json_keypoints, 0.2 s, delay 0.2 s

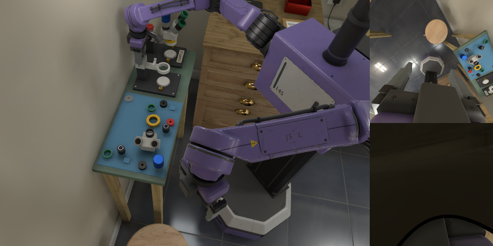R 380 -583 146, 0 0 -100, -68 -73 0, 41. L 576 112 405, 0 0 -100, 0 -100 0, 94. Camera 749 259 1012, -34 -44 -83, -85 53 6
{"right": {"points": [380.3, -582.7, 266.2, 401.4, -560.6, 146.2, 359.4, -605.4, 146.3]}, "left": {"points": [576.2, 112.3, 524.9, 576.2, 55.5, 404.8, 576.2, 169.5, 404.9]}}

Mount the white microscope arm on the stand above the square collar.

{"right": {"points": [380.8, -583.2, 265.5, 405.1, -557.2, 145.5, 356.2, -609.3, 145.6]}, "left": {"points": [575.9, 113.0, 524.9, 575.9, 56.1, 404.9, 575.8, 170.1, 404.9]}}
